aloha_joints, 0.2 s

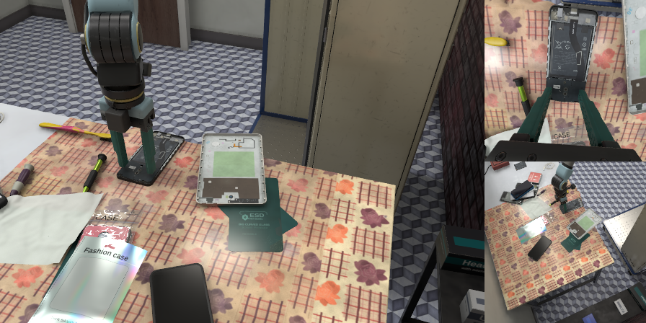R joints 32 67 37 83 -49 48 23, 765 -234 29, 0 0 -100, 1 100 0, 46. Torso joints 685. Camera 1304 131 551, -74 -22 -64, -30 95 2
[0.564, 1.164, 0.654, 1.451, -0.861, 0.831, 0.409, 0.58, 0.685]

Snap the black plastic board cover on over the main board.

[0.562, 1.167, 0.652, 1.449, -0.862, 0.829, 0.410, 0.58, 0.685]
